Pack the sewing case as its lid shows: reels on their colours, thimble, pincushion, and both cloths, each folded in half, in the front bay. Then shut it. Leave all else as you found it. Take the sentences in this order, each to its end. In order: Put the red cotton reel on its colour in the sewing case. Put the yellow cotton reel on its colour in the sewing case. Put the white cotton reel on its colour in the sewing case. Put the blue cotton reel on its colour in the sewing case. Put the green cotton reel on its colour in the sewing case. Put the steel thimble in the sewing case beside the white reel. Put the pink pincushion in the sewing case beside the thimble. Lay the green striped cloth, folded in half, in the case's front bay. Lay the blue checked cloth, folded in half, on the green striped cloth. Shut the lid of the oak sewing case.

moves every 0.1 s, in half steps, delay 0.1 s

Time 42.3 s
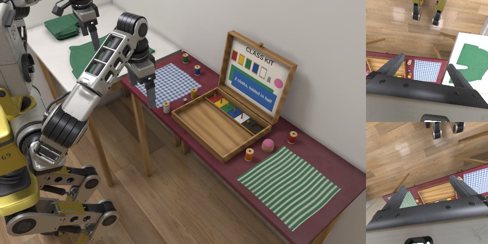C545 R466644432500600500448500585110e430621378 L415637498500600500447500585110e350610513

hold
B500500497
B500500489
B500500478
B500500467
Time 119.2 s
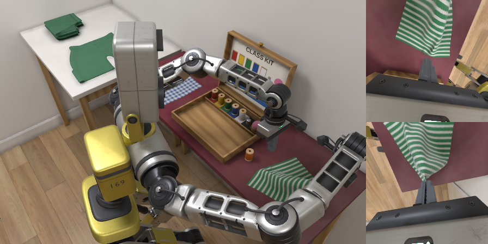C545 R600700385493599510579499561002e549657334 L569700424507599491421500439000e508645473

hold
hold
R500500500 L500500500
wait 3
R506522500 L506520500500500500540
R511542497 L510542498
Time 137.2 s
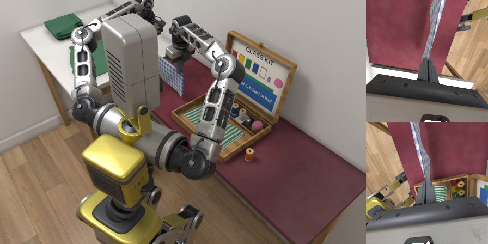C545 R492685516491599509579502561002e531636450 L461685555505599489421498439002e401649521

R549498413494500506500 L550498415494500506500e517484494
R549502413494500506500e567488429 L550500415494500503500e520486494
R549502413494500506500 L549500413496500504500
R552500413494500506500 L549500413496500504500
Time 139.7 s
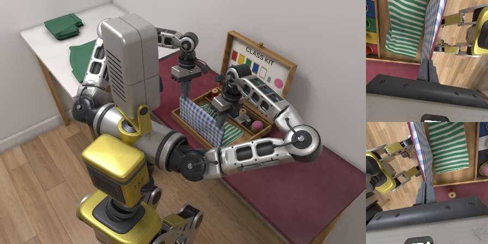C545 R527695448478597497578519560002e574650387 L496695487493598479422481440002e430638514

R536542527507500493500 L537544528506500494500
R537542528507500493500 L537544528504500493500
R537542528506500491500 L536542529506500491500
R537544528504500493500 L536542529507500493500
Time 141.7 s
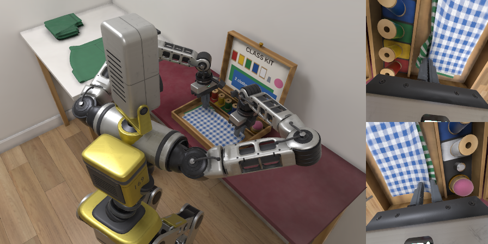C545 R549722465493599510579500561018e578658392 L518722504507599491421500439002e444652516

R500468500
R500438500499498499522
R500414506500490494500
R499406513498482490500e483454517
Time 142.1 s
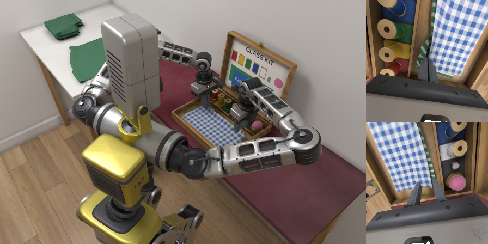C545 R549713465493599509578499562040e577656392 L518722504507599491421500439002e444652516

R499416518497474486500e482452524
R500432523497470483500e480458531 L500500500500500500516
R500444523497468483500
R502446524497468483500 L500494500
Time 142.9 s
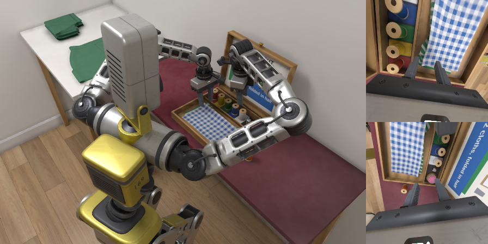C545 R550684475513599507541488590040e570641403 L518715505507599491420500439040e444650515

R512454534498468482500 L452438537503510503500
R514454534497468483500 L435460551504514504500
R516456535497468483500 L427472557504516504500
R516456535498468482500 L423476559507516504500e432490512
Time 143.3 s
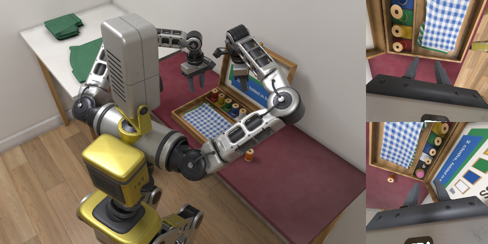C545 R553674482524597510517486598040e565637410 L507703513505600493416500446040e434644517

R517456537498466482500 L424478560507516504500e434490508
R519456538498466482500 L426478559506516503500
R519456541498468482500e478482520 L427480557504514504500
R519456541497468483500 L434480553506512506500
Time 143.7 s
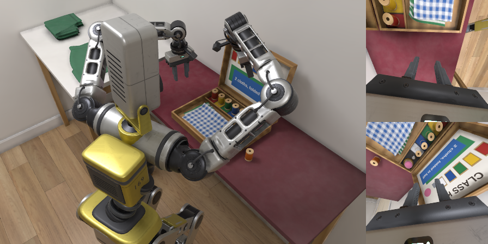C545 R557665490533593516490487599040e561634415 L490698526502600497410501457040e419643519

R519454538497468483500 L452484537504510504500
R519456538500468483500 L469492523503506503500
R519456541500466483500 L486496511
R517456539498466482500
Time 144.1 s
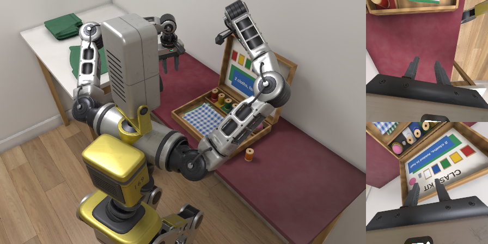C545 R560656497539589523468490594040e557631420 L481695533500600500408500462040e410644520

R517458539498468482500 L500500500
R517460537497470483500
R513468530498476487500 L500500500
R509478520500484492500 L500500500500502500500
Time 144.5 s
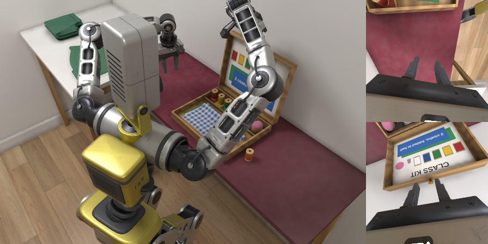C545 R564646507544584532443499582040e553629424 L481695534500600500408500462040e410644520

hold
R501498501
R500500500
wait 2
R507516510
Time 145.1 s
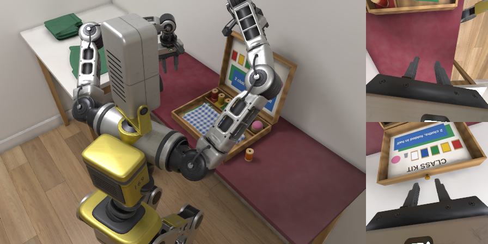C545 R565644508545583534439500580040e552629426 L481695534500600500407500463040e410644520

R514534517
R519542521500498500500
R517534517
R510520510
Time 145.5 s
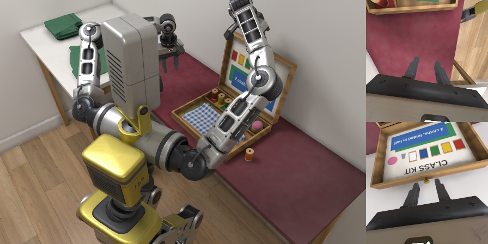C545 R567649511545583534439500579040e554632427 L481695534500600500407500463040e410644520

hold
hold
R500500500500500500470
hold
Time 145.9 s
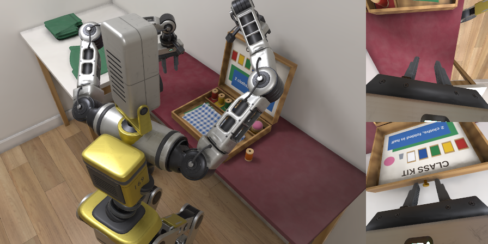C545 R569652513545583534439500579040e554633427 L481695534500600500407500463040e410644520

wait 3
R499500501500500500494
hold
hold
R474496483497500503500
R449494464493500507500
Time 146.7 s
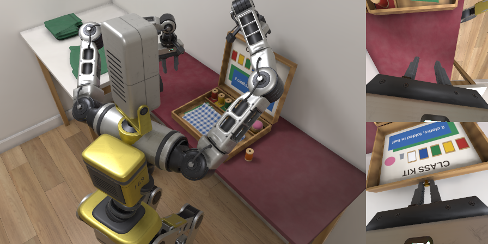C545 R569652513545583534439500579015e554633427 L481695534500600500407500463040e410644520

R429496450492500511500 L500500500
R422500446492500514500e498482470
R417508441490500513500
R417516441490500513500
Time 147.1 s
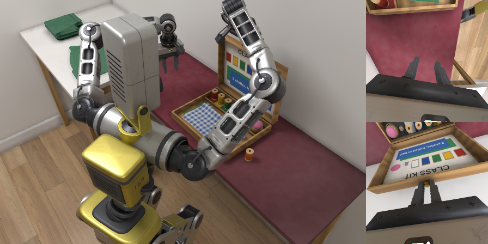C545 R556651503539587530439500580015e554630422 L481695534500600500407500463040e410644520

R419524443490498516500
R419530446490498516500
R420538447489500514500e504496484
R423544450490500513500e504498484
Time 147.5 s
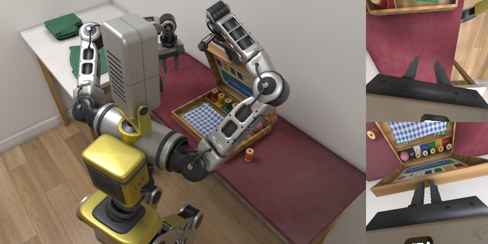C545 R539655489531592523439500579015e555628417 L481695533500600500407500463040e410644520

R427550451492500514500e508502489
R432556453490500516500e510506493
R436564454490500516500
R439568457492500514500
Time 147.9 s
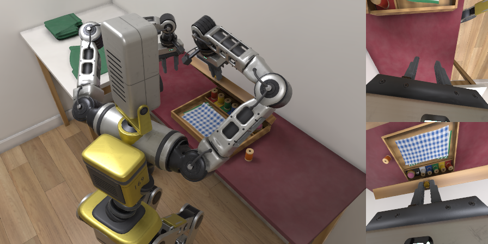C545 R524666478523596516439501580015e557628415 L481695534500600500407500463040e410644520

R445572462492500514500
R449576464490500513500
R453582468490500513500e509516514
R459584471492500514500e509520517
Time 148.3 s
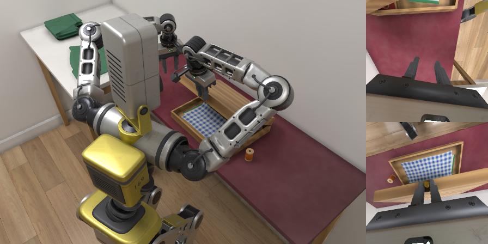C545 R512681469514599510439500580015e559632417 L481695534500600500407500463040e410644520

R466586475492500514500e513526521
R472588480490500513504e513530527
R477582483490500513500e510532527
R484574487492500511500e513534524
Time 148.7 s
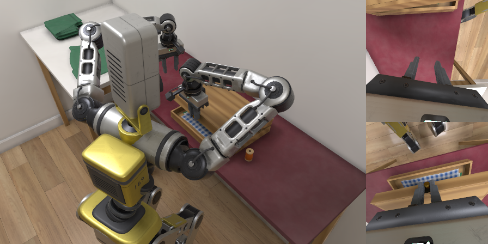C545 R505701464504600503439500580015e561637421 L481695534500600500407500463040e410644520

R489562492493500510500e510528521
R493548493493500507500
R494526494
hold
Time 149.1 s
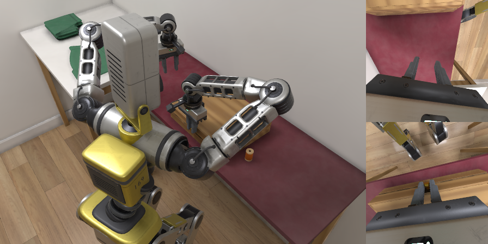C545 R503715462498600499440500580015e563643426 L481695534500600500407500463040e410644520

hold
R497502497499498501525
hold
hold
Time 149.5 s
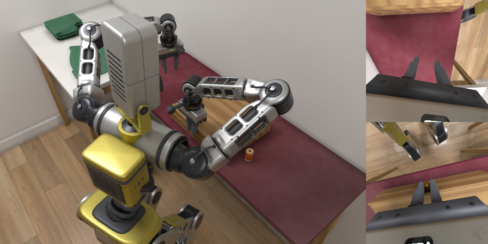C545 R502716462497600498439500579030e564643426 L481695534500600500407500463040e410644520

hold
R500496500
R500480500
R499460499
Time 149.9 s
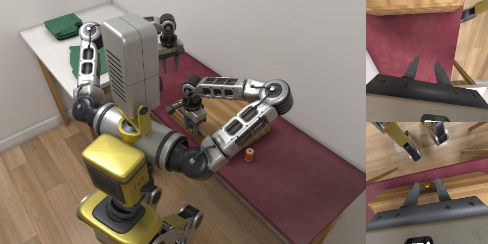C545 R502716462497600498439500579040e564644426 L481695534500600500407500463040e410644520

R500448494
R504446490
R514442480
R527440467e512486442
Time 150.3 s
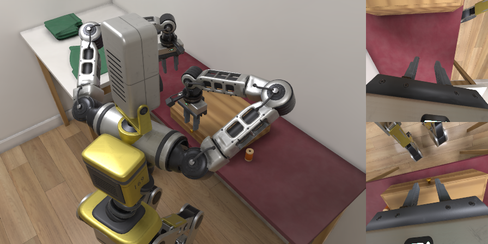C545 R503704460497600498439500579040e564641422 L481695534500600500407500463040e410644520

R538442456
R542444452
R535454459
R524468470
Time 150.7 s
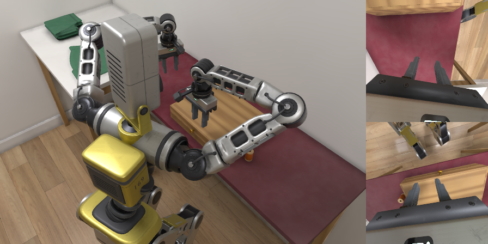C545 R510691451496600498439499579040e568640408 L481695534500600500407500463040e410644520

R513484484
hold
hold
hold
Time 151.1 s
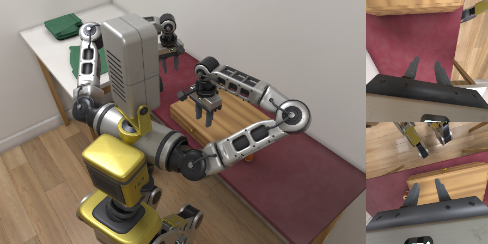C545 R513688448497600498439500579040e569641402 L481695534500600500407500463040e410644520

R500500500
hold
hold
hold
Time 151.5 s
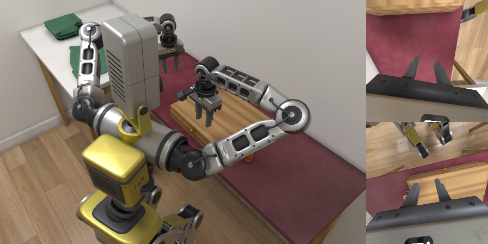C545 R513688448497600498439500579040e569640403 L481695534500600500407500463040e410644520

hold
hold
hold
hold
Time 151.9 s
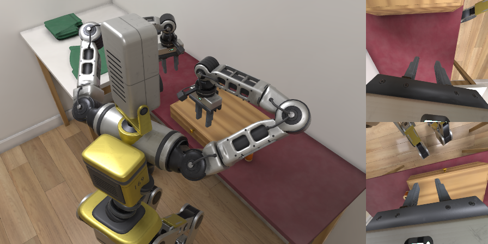C545 R513688448497600498439500579040e569640403 L481695534500600500407500463040e410644520

done
